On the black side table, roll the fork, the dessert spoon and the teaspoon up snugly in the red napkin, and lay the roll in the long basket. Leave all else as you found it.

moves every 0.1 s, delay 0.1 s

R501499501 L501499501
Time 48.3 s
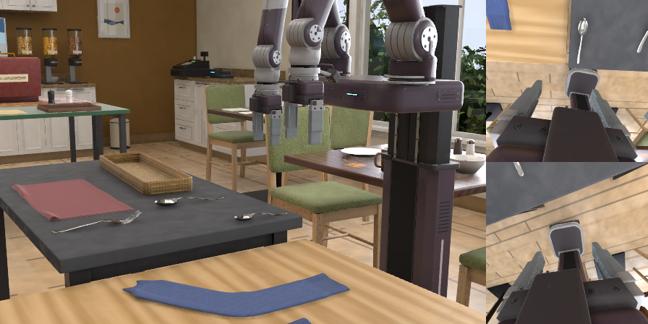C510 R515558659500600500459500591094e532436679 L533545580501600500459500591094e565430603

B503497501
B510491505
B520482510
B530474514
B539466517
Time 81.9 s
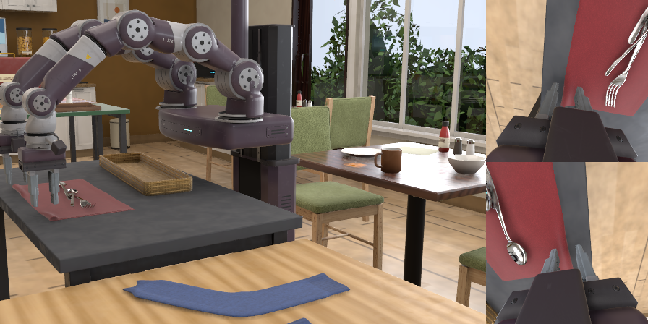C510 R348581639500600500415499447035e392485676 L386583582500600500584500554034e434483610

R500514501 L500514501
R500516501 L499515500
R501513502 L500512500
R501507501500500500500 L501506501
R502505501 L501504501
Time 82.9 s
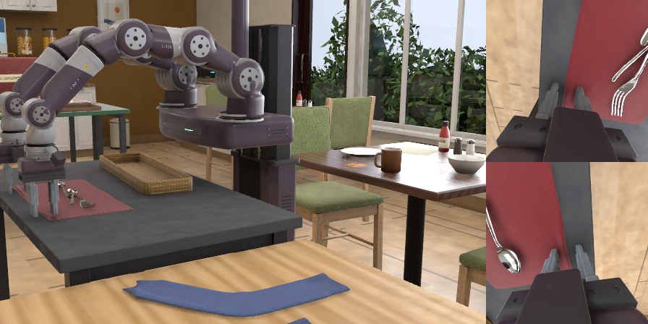C510 R348588639500600500415500447035e390490675 L385589582500600500584500554034e433488609

R504501503500500500493 L504502503500500500492
R505501503 L505501503
R504501503500500500493 L505501503500500500490
R505501504 L505501503500500500490
R505501504500500500493 L505501503500500500497
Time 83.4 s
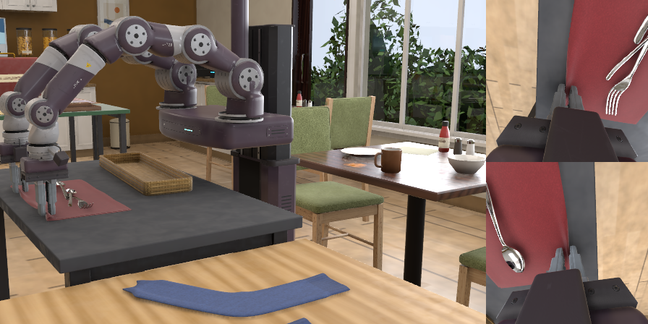C510 R349588640500600500415500447014e391488676 L387589583500600500584500554011e433487609

R505501503500500500493 L505501504
R505502503500500500495 L505501503499500500495
R505502504 L505501503
R505502504 L504502503
L503502502
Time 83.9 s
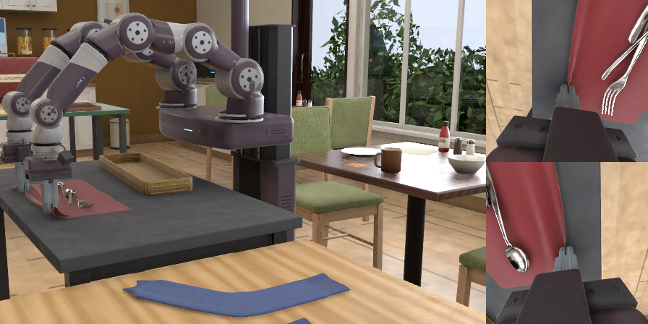C510 R351588641500600499415499447002e392486676 L388589585500600500584501554002e434485610

hold
hold
hold
R504496503501500500500 L504496501
R506490505 L507490502
R509482507 L510482504501499500500
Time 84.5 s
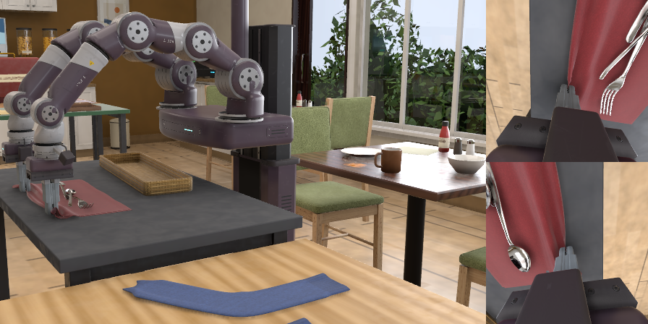C510 R352587641500600500415500447002e392486676 L389589585500600500584500554002e434484610

R512477510 L514477506
R516477511 L517477509
R519481512 L519480511
R521486514 L521485513
R522491515501500499500 L523491514
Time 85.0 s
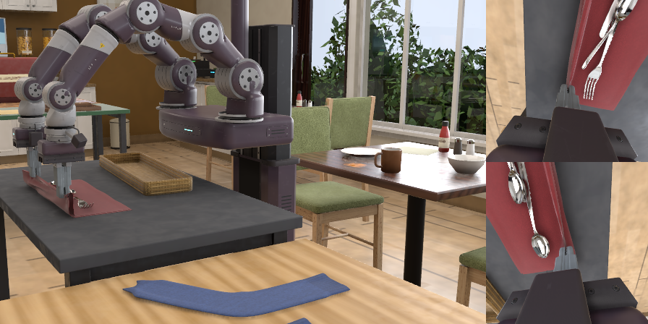C510 R359578646499600500415499447002e397474680 L396579589499600500584500555002e440473613

R524497516 L524497515
R524502515 L524503515
R523508514 L523509514
R520513513 L521513513
R515513511 L516513510
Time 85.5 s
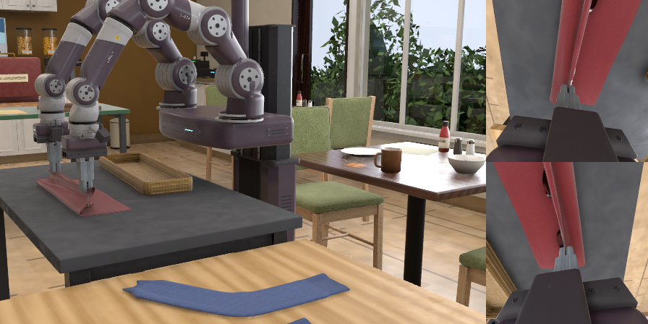C510 R371577653500600500415500447002e403467683 L408579596499600500584500555002e445466616

R511511508500500500512 L510510507500500499512
L506506504
R502501502
hold
R502500501 L502499501
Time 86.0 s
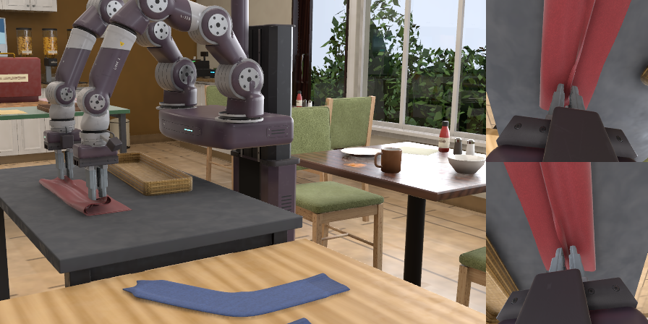C510 R375582656500600500415500447014e403467683 L412584599501600501584499554014e445467617

R506503503 L506502504
R510503506 L510503507
R511493508 L511494507
R510483510500500500536 L512483505500500501536
R510487518 L521487501
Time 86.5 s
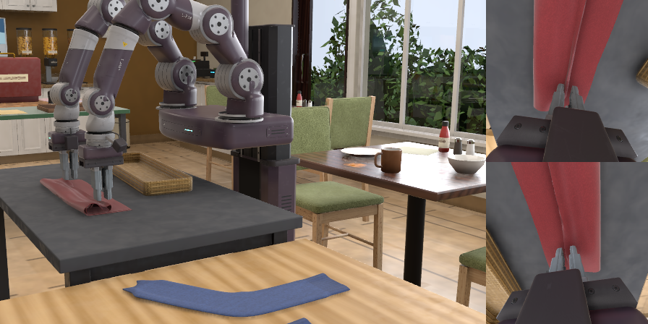C510 R378582658500600500415500447014e405466684 L415583601500600501584499555014e446466617

R510498527500500501500 L529498497499500501500
R508504526 L527505496
R505505519500500501500 L519506497
R503504511 L511504498
R502501504500500500500
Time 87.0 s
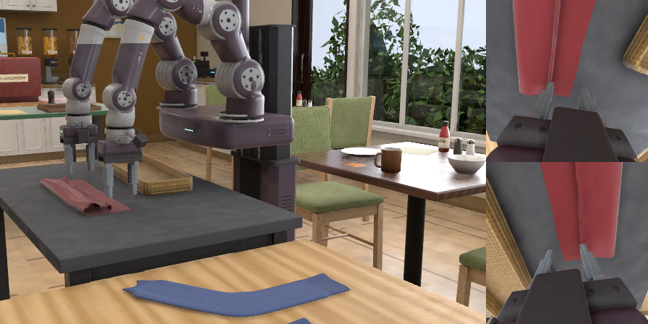C510 R382581669499600500415499447050e406461689 L427582600499600500584501555050e452461616

R501499501
hold
hold
L501499501500500500497
R500504501 L501504500
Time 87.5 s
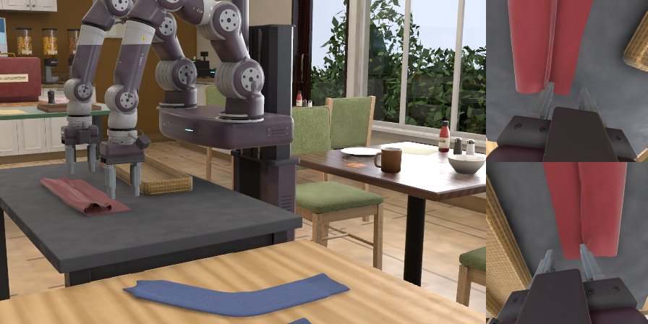C510 R382581670499600500415499447050e406461690 L428582600499600500584501555050e453462616

R498511502 L501510498499500500500
R497515503 L501515496
R496516503499501500500 L501517495499501501500
R497513502 L501513497
R500507502 L501506499
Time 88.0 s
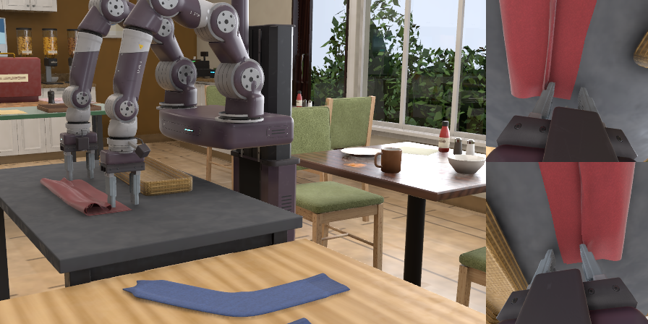C510 R381587670499600499415499448050e403466688 L428588598499600499584502554047e450466613

R501503501 L501504500
L501503500
R501502501 L501502500
R501502501501500499489 L501502500500500500491
R500502500 L499502500
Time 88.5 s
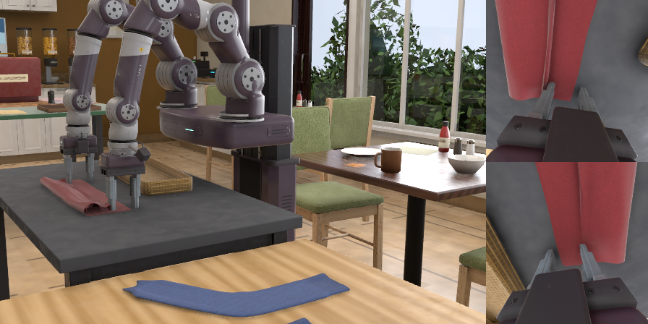C510 R380588671498600498415497448050e402467688 L428589598498600499584502554047e450467613

R498502499501500499488 L497502498500500500487
R497502499 L496502498
R497502498501500499491 L497502498500499500491
R496502498 L496502497
R496502498500500500490 L496502497500500499490
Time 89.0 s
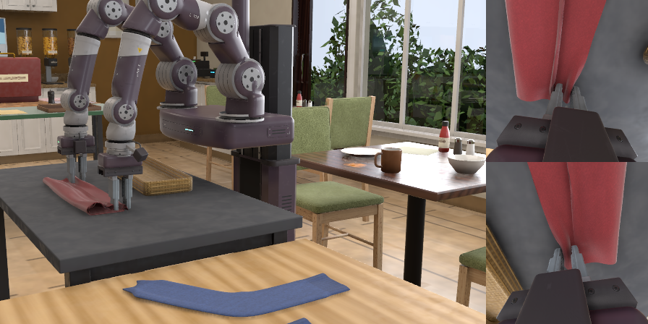C510 R379588670498600499415498448020e401467688 L426589597498600498584503554020e449467613

R495502497 L495501497
R496502498501500500492 L496502498500500500490
R496502498 L495502498
R496502497 L495502497
R496502498
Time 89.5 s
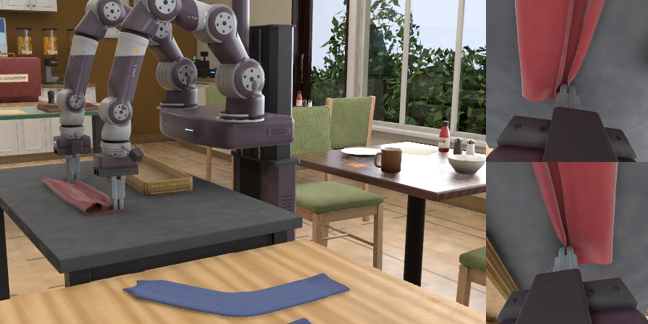C510 R377588668498600499415498448003e401468687 L424589595498600498584502554003e448468612

L499502499
hold
hold
hold
R498494500500500498500 L498493497501500499500
R495486498501500498500 L496486495502500498500
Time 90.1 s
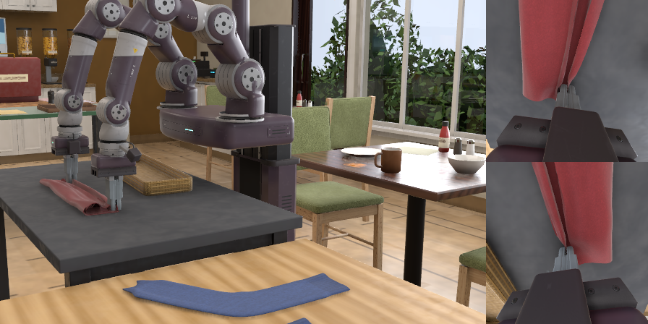C510 R375588668498600499415498448003e400469687 L423589595498600498584502554003e448468612

R491481496 L493482494
R491482496 L492482494
R495489498500500499500 L495488496
hold
hold
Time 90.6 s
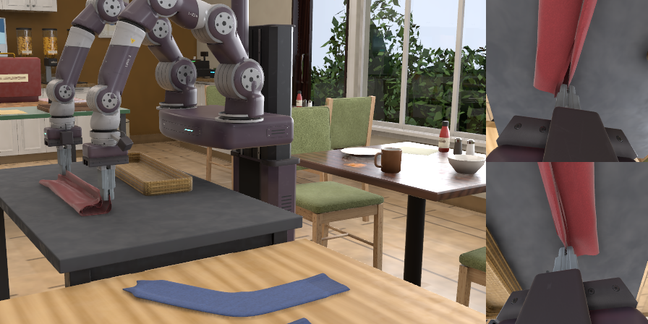C510 R372581666500600500415500448003e401465689 L420582592500600500584500554003e450465612

R500500501
hold
R499499500 L500499500
R492498496500500501500 L492498495
R483498491 L484498490
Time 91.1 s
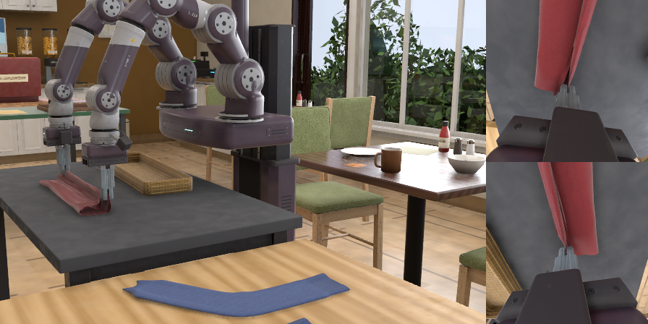C510 R371581665501600500415501448003e401465689 L419582591500600500584500554003e450465612

R479503488501500501500 L481503488499500499500
R481508489500500501517 L483508489499500500517
R489507494500500501500 L490506493
hold
L501499501
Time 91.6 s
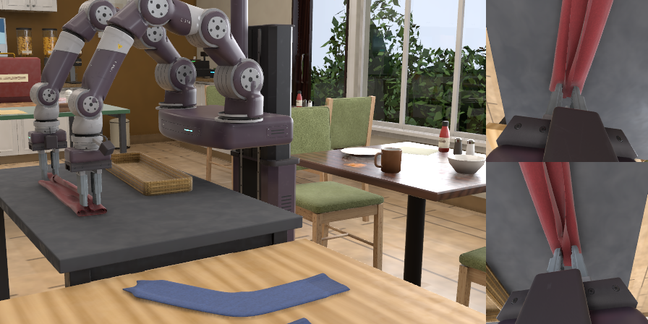C510 R363583660500600501415500448020e397471686 L411584586501600500584500554020e445470610

R500499500 L500500500
R492501497 L493501494
R484502493 L487502489
R481502490 L483502488
R484499491500500500540 L485499490500500500540
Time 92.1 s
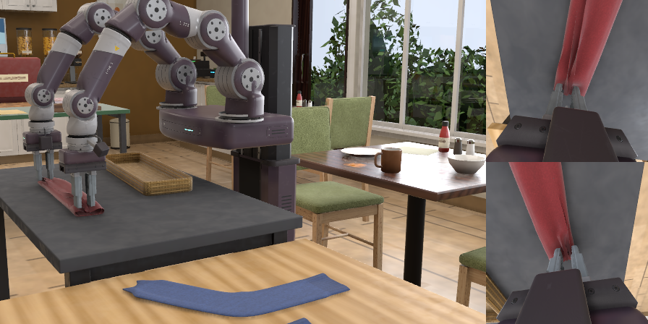C510 R358584658500600501415500448020e395473685 L408585583500600500584500554020e444472609

R497487499500500500540 L497487498500500500540
R510476508499500501540 L511476506500500500540
R518480514499500501530 L521480510499500501533
R519492516 L523492510
R511499510 L514499506
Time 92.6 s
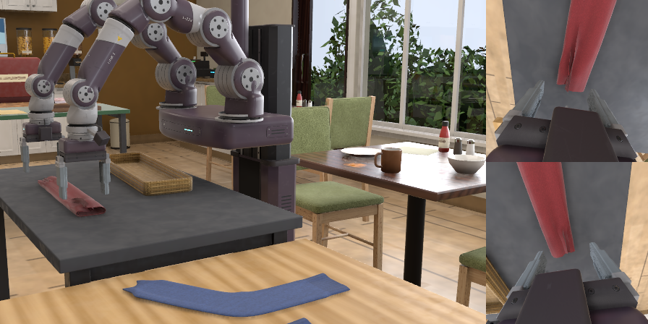C510 R360577661499600500415499448086e397468687 L410578584500600499584501554086e447468610

L504500501501500499500
R500500501
hold
hold
hold
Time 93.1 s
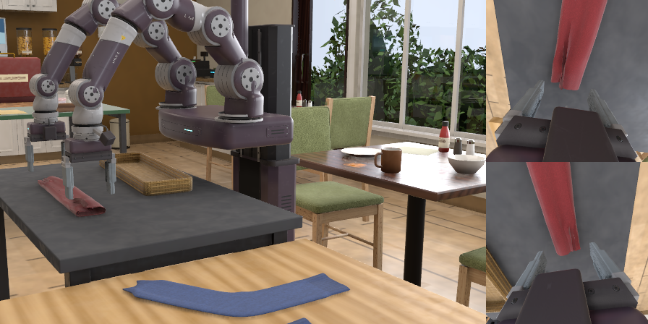C510 R362577662500600500415500448086e398467689 L412578584500600500584500554086e448467610

L501499501
R501500501 L501499501
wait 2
L501499501
hold
R501503500500500501494 L499504503499500501500
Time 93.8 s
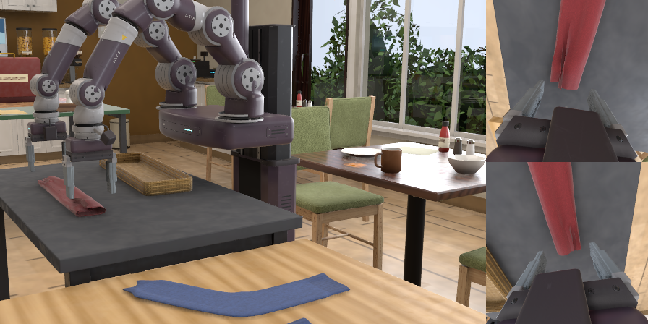C510 R362577662500600500415500448086e398467689 L412578585500600500584500554086e448466610

R502510500499500502500 L497511505498500502500
R502516500 L497516506498501502500
R501516500498500501500 L497516505499501502500
R501515500 L498515503
R501514501 L500514501
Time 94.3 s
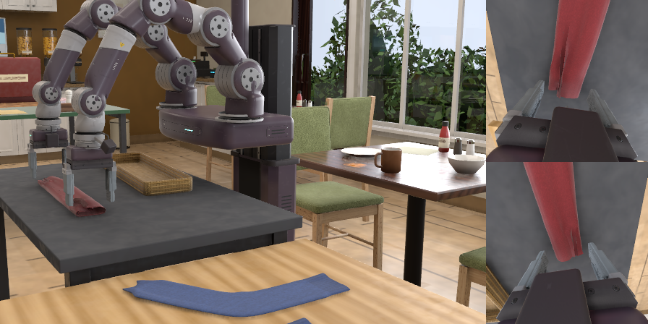C510 R362583662498600499415497448080e397470687 L411584587498600498585503553086e446470611

R500510501500500501476 L501510500500500501475
R498504501 L500505498
R498500501500500500464 L499500497500500501464
R497499501 L499499497
R497499501500500500490 L500499497499500500490
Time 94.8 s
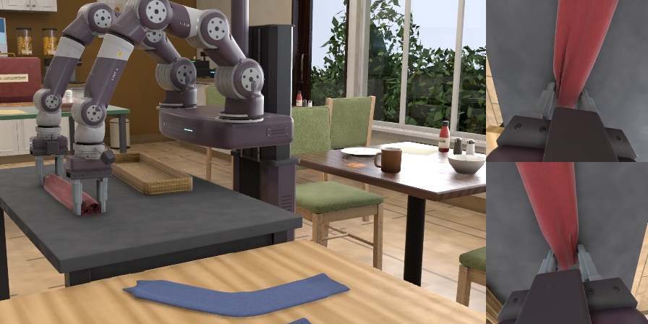C510 R362588662497600498415497448032e395473686 L410589586497600498585503553035e444473609

R496499501500500501490 L500499497499500500490
R496499501500500501490 L499499497500500500490
R497499501500500500490 L499499497500500500490
R498499501500500500494 L500499498500500500492
R499499501500500500494 L501499499500500500492
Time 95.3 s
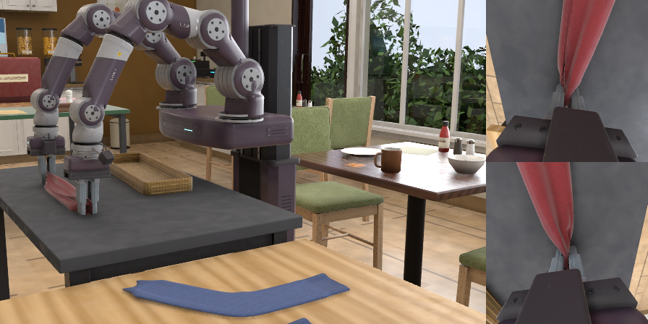C510 R359587662497600499415497448013e394474687 L410589584497600498585504553016e444474608

L501499500500500500495
R501500501 L501499501500500500495
R501500501
L501500500
hold
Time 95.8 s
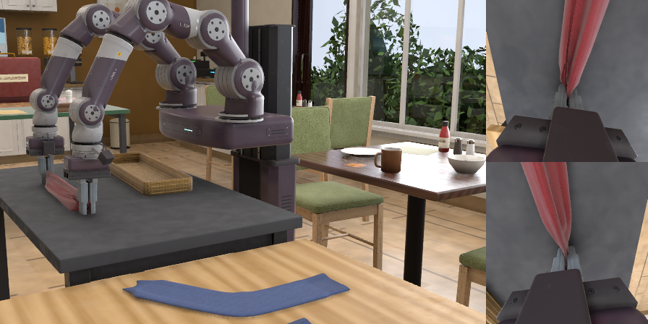C510 R359587662497600498415497448008e394474687 L410588584497600498585504553008e444474608

hold
hold
R501492501 L501492500
R501484501 L501483500
R500473501 L501473501
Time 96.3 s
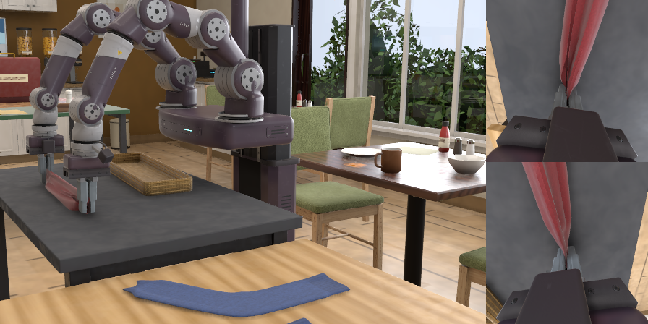C510 R359586662497600499415497448008e394473687 L410587584497600498585504553008e445473608

R501467502 L502467502
R504464506 L504465505
R508467512 L508467510
R516477522501500498500 L516476520501499498500
R522488529501499497500 L522486528502499497500
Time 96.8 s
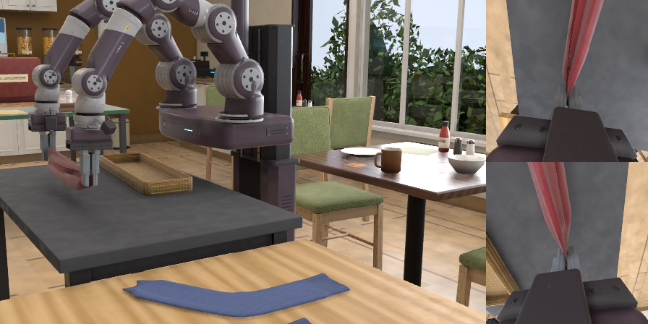C510 R362570666497600498415496448008e401462692 L412571587497600498584504553008e451462613

R520495527501499498500 L521494526
R516498521501499499500 L515498520501500498500
R509499512 L509500511
R503499504501500499500
hold
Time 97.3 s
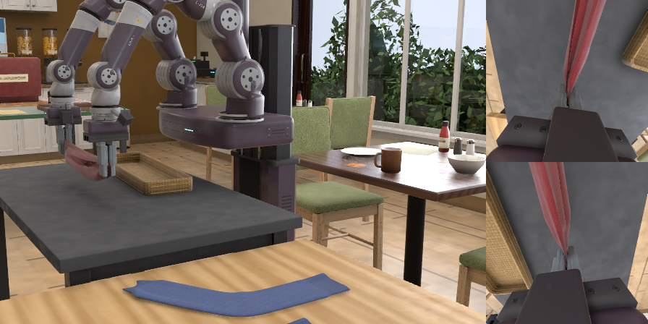C510 R369568676500600499415499447008e405456698 L419569597500600499584500554008e455456619

hold
hold
R501499502
hold
hold
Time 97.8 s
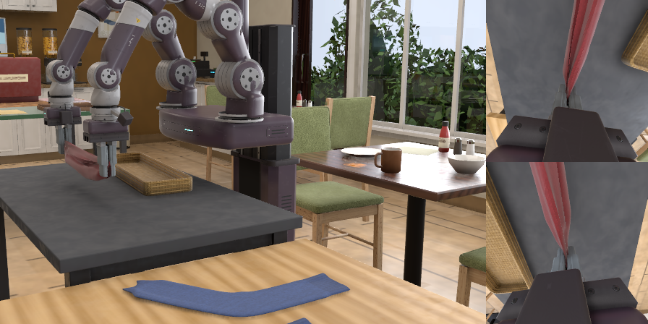C510 R369568676500600500415500447008e405456698 L420569597500600500584500554008e455456619

hold
hold
B496498499
B485494497
B472490494
L504496504 B460486492
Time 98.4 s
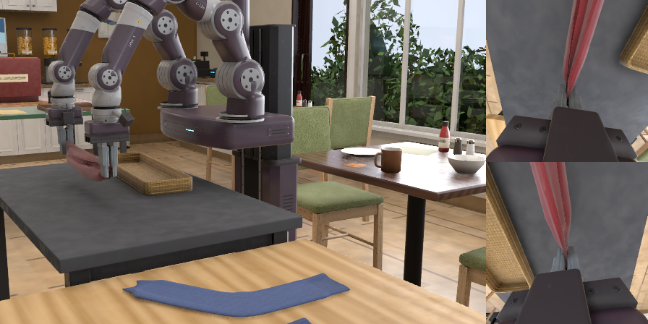C510 R371569679501600500415501447008e407456701 L421570599501600500584499554008e456456622

B450482490
B443479488
B441478488
B443479488
B447481489
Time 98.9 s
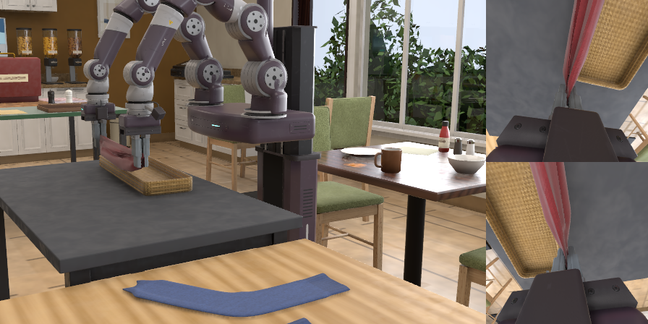C510 R390568708500600500413500451008e424455726 L437569627500600499586500550008e471456645

B454483490
B465487493
B478492495
hold
hold
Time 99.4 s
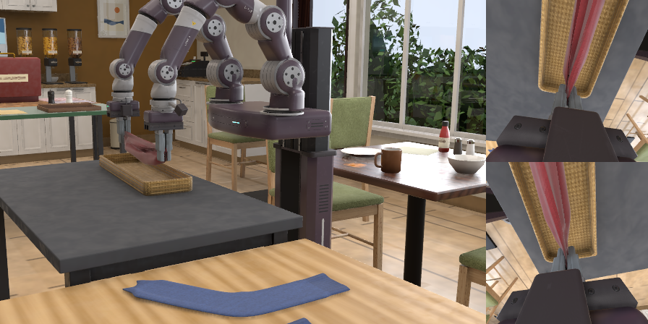C510 R403568727500600499412500453008e439456745 L447568644500600499588501548008e483456663

hold
hold
hold
L503498502
R501499501 L501499501
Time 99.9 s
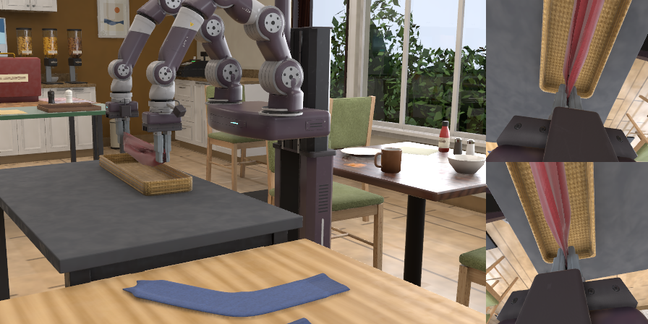C510 R402568726500600500412500453008e439456746 L446569643500600500588500548008e484456663

hold
hold
hold
hold
R501504502 L502504501
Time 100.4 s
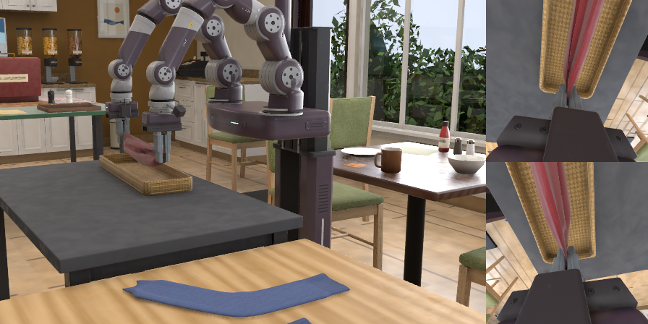C510 R402568726500600500412500453008e439456746 L446569643500600500588500548008e483456663

R500511502 L501511501
R500519503 L500519502
R499524504 L499524503
R499525504 L499525503500501501500
R499523504 L500523502
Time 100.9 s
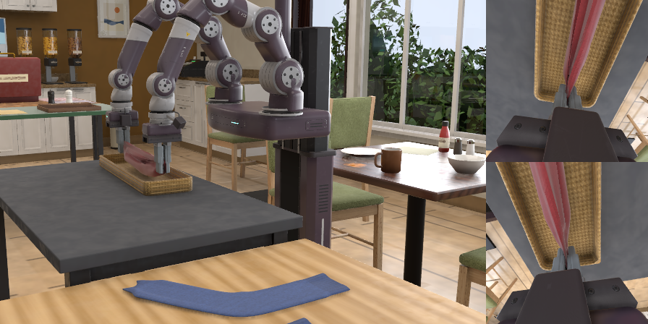C510 R402577727501600500412501453008e435460744 L446578644501600500588499548008e480461662

R501519503 L501519501
R501514501500500501528 L501514501500500501528
hold
R500499501 L501499500
R500496501 L501496500
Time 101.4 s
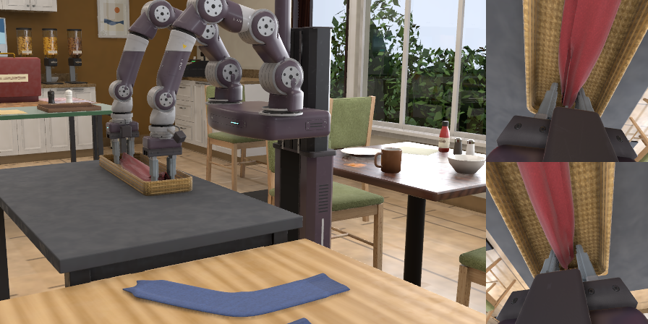C510 R401585727500600500412500453036e431466742 L446585644500600500588500547036e476467660

R501496501 L501496501
R501497500 L501497501
R501498500
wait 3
L500499500
R500500500
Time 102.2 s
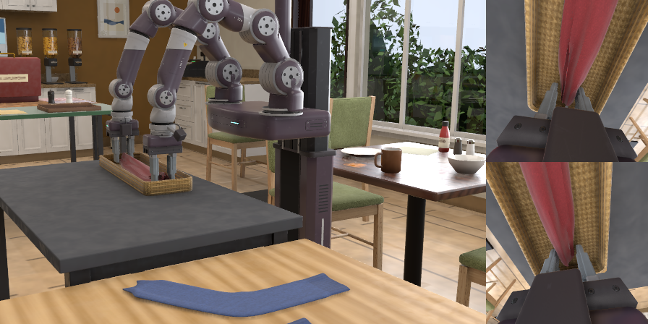C510 R401583727500600500412500453036e432465743 L446584645500600500588500547036e476466660

L500500500
hold
hold
hold
R501492500 L501492500
